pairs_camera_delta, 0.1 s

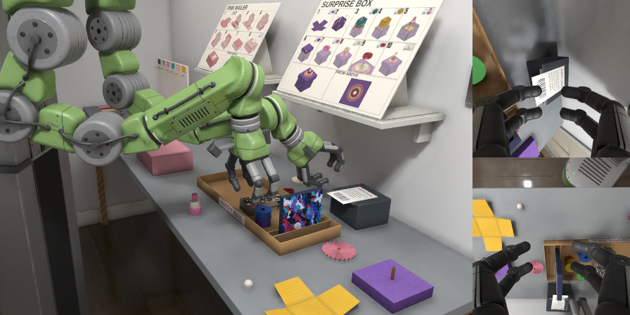R 37 77 902, 11 92 38, -48 -28 83, 61, tips 19 -38 139, 18 39 138, -18 38 138, -18 -38 139. L 250 46 1084, 68 60 41, 68 -73 -6, 26, tips 19 21 130, 18 -21 130, -18 -21 131, -18 21 130. Base. Camera 533, 1 -94 -33

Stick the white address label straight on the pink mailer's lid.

R: position x=+0 y=+0 z=+0 grip=-1 thumb thumb_x=+0 thumb_y=+0 thumb_z=+0 index index_x=+0 index_y=+1 index_z=+0 middle middle_x=+0 middle_y=+0 middle_z=+0 ring ring_x=+0 ring_y=+0 ring_z=+0 | L: position x=+7 y=+2 z=-1 rotation rx=-0.2 ry=+0.2 rz=-0.2 grip=+1 thumb thumb_x=+0 thumb_y=+0 thumb_z=+0 index index_x=+0 index_y=+0 index_z=+0 middle middle_x=+0 middle_y=+0 middle_z=+0 ring ring_x=+0 ring_y=+0 ring_z=+0 | base forward=+0 left=+0 turn_left=+0.0
